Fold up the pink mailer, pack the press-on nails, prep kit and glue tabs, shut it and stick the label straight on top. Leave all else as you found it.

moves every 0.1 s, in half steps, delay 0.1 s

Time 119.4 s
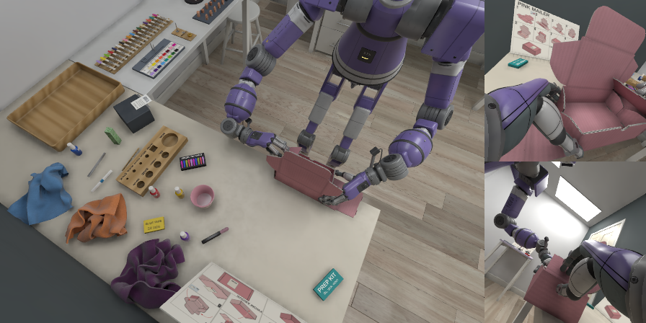C562 R535714371569557456548418470028t515525624i523569625m506568625r490540565e516678457 L575724344434565538551502586096t516511623i521383618m504390623r488392622e673694398

R519500489513500519500t500499500i500501500m500504501
R517500491515500523500t500494500i500505500m500510501
R515502491518500527500t500498500i500501500m500505501
R515504491518500527500t501495500i500505500m500509501
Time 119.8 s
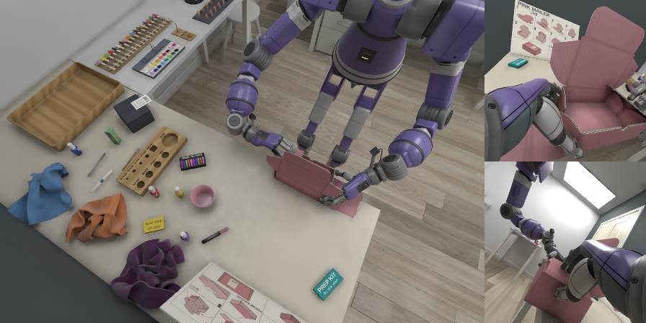C562 R538713370559571462560430462039t514519624i524574625m506574625r490540566e512675460 L575724344434565538551502586096t515511623i521383618m504390623r488391622e673694398

R513504491518500527500t501497500i500502500m500505500
R513506493518500529500m500503500
R508506495516500527500m500499500
R504504496511500517500t500505500i500498500m500498500e484478493 Lt496465501i499522507r499507501
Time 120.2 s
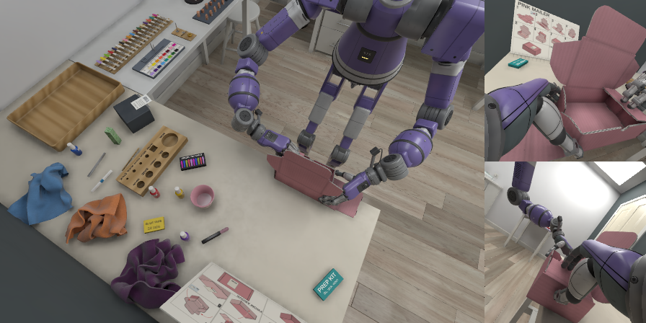C562 R540715368542587473573450454050t515514624i524577625m506582625r490540566e508670460 L575724344434565538551502586096t515511623i521383618m504390623r488391622e673694398

Rt501510499i500497500m500496499r500501498
Rt501511499i500496500m500496499r500500497
hold
R500504500t500509499r500500497 Lr499510503
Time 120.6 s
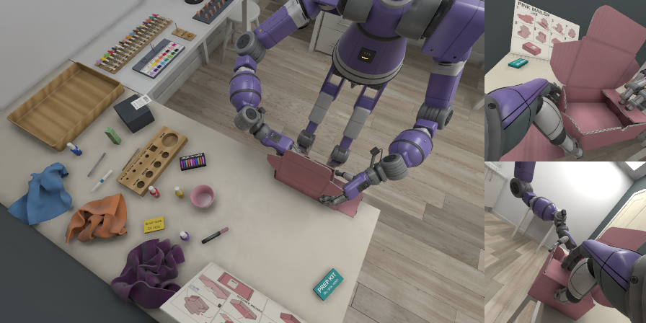C562 R540715368535591477577458451047t515516624i524577625m506580625r490541565e506667459 L575724344434564538551502586096t515511623i521383618m504390623r488391621e673694398

R504506504504504506500r500500497
R507508511509506515500r500501498
R509512509517504523500t501509499m500496500 Lt497465501m502516502r499507502
R508520503522500528500
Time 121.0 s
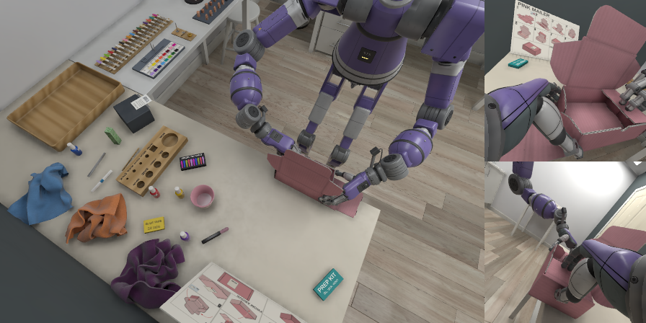C562 R540715369530593478577463448046t514518624i524578625m506580625r490540561e505666461 L575724344434564538551503586096t515511623i522383618m505390623r489391621e673694398

R508528501524498532500t501509499i500494500
R506536502524498534500t501510499m500495500
R504544504526500534500t501511498i499493500m500495500
R502518496522500532500m500496500
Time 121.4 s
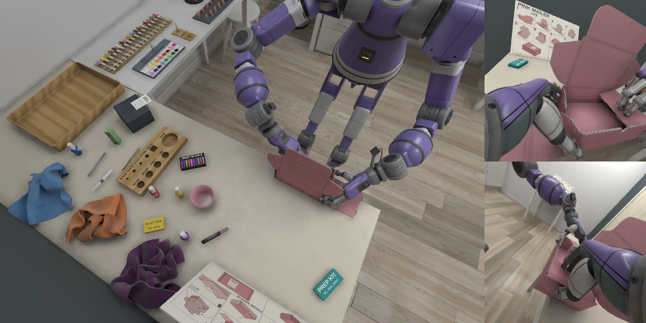C562 R541718370510599493582487444038t515522624i523574625m506577625r490541561e503661455 L575724344433564538551503586096t515511623i522383618m505389623r489391621e673694398

R502520498522500532500t500505499m500499500r500500501
R500524500520500529500i500498500
R500520500520500527500t500505500i500498500m500498500
R498518500520500527500t500506500i500498500e511488453
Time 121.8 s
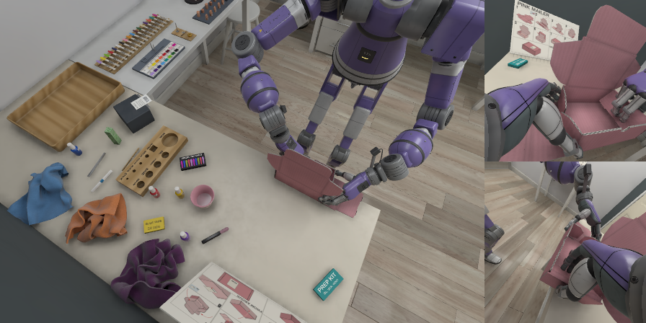C562 R541721370488599507582514444033t515525623i523571625m506574624r490541562e504659447 L575724344434564538552502586096t515511623i522383618m505389623r489391621e673694398

R496512500515500521500t500503500r500500501
R494506502509500515500t500503500i500497500m500498500 Lt499466501m501517502
R494504504507500511500t500503499i500496500m500498500
R494504502507500511500t500503499m500498500
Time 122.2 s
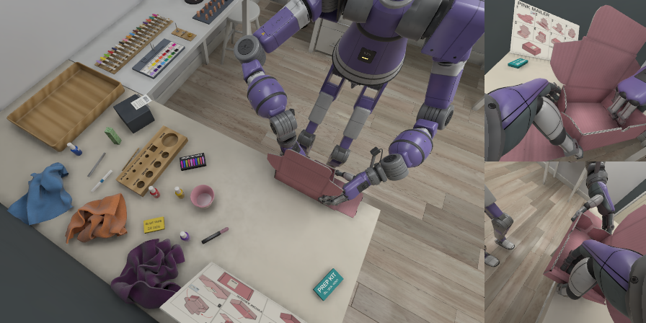C562 R540723370473595518578532447027t515529624i523569625m506572624r490541563e505657439 L575724344434564538552502586096t515511623i522383618m505389623r489391621e673694398

Rt500503500m500498500
R498502502500500500500t500502500
R496502502498500496500
R496502502498500494500
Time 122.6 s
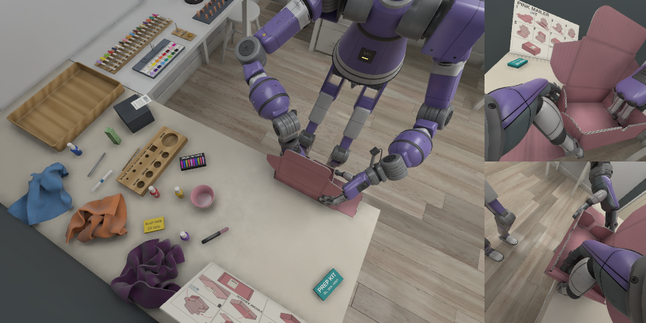C562 R539723370469593520577537447024t515530624i523568625m506570625r490541563e506657438 L575724344434564538552502586096t516511623i521383618m504389623r488391621e673694398

R496502502496500496500
R496502502496498496500
Lt496465501
R496502500500500498500
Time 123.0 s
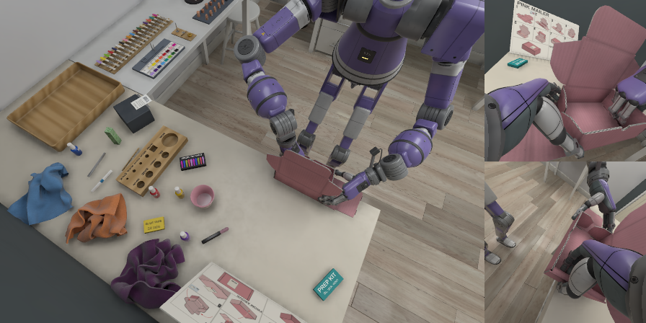C562 R539723370473594518578533447023t515531623i523568625m506570625r490541563e505657440 L575724344434564538552502586096t517511623i521383618m504389623r488391621e673694398

R496500502494500494500
R494500504491500485500
R494498504489500483500t500503499i500495499m500497499
R494498504489500483500
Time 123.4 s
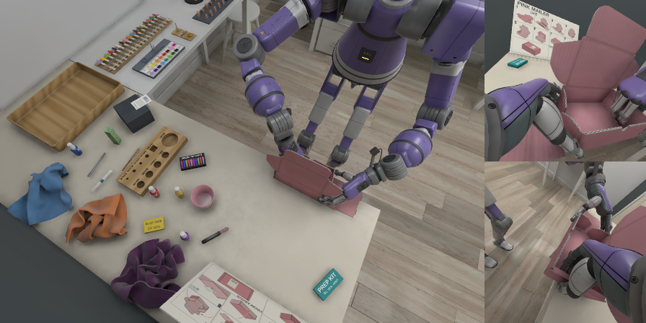C562 R538723371478596515580527446022t515532623i523569625m506570625r490541563e504657442 L574724344434564538552502586096t517511623i521383618m504389623r488391621e673694398

R496498502493500489500t500502500m500498500
R496500502m500498500
hold
hold
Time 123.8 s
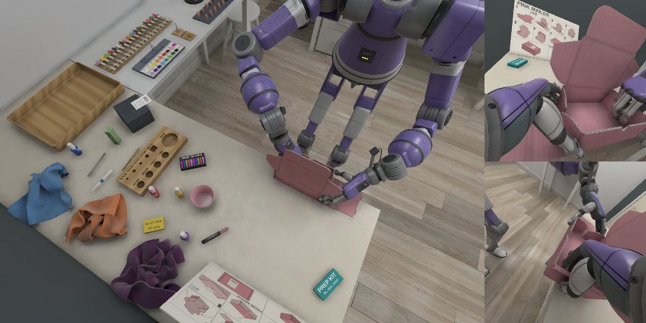C562 R538723371485598510582518445020t515533623i524568625m506569625r490541563e503658446 L574724344434564538552502586096t517511623i521383618m504390623r488391621e673694398

R500500500502500502500t500502499i499495499
R500500498502500504500
R500500498504500504500m500497499
R502502498504500504500t500503499i500494499
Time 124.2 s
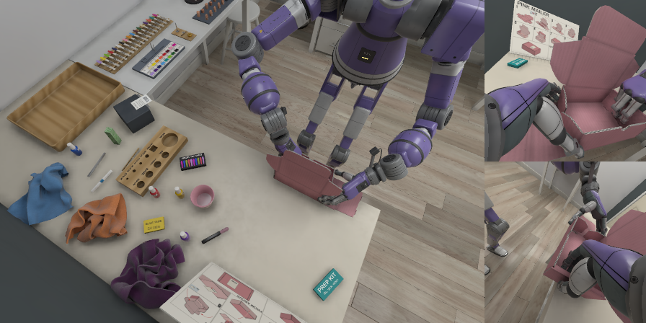C562 R538723371483598511581520445019t515533623i523567625m506568625r490541563e504658446 L574724344434564538552502586096t517511623i521383618m504389623r488391621e673694398

R502502498504500506500t500505499
R502500498504500506500t501507499m500497500r500500499 Lt495465501m502517502
R502502498504500504500t501508498i499494499
R502502498504500504500t501507498i499496499
